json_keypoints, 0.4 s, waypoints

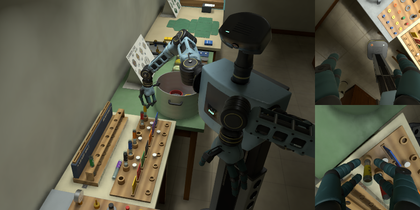R 20 -639 129, 0 0 -100, -6 100 0, 25, tips 19 -21 131, 19 20 131, -19 21 131, -19 -20 131. L 349 215 526, 0 0 -100, 0 -100 0, 112, tips 19 66 131, 19 -66 131, -19 -66 131, -19 66 131. Base. Camera 853 563 1189, -49 -64 -59, -81 59 2
{"right": {"points": [19.7, -639.9, 248.7, 21.3, -661.7, 128.6, 18.7, -616.9, 128.8], "thumb": [18.6, -20.9, 130.9], "index": [18.6, 20.2, 131.3], "middle": [-18.6, 20.8, 130.9], "ring": [-18.6, -20.3, 130.9]}, "left": {"points": [349.7, 215.2, 646.1, 349.6, 149.5, 526.1, 349.4, 281.2, 526.1], "thumb": [18.6, 66.1, 131.0], "index": [18.6, -66.1, 131.0], "middle": [-18.6, -66.1, 131.0], "ring": [-18.6, 66.1, 131.0]}, "base": [0.0, 0.0, 0.000]}

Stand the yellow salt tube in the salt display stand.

{"right": {"points": [19.5, -639.6, 252.3, 20.7, -655.8, 132.3, 18.8, -622.7, 132.4], "thumb": [18.6, -16.0, 130.4], "index": [18.6, 14.2, 130.3], "middle": [-18.6, 14.6, 130.4], "ring": [-18.6, -14.1, 130.4]}, "left": {"points": [349.5, 215.6, 646.0, 349.5, 149.7, 526.0, 349.3, 281.4, 526.0]}, "base": [-0.1, -0.1, 0.000]}
